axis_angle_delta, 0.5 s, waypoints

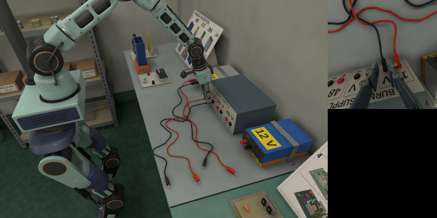R 661 31 82, 25 -1 -97, 1 100 -1, 22. Base. Camera 267 -780 731, 16 76 -63, 96 -25 -7

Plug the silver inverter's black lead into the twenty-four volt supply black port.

position: -2.7 -4.7 1.8; rotation: 0.02 -0.01 -1.00 17.9
base: 0.0 0.0 0.0
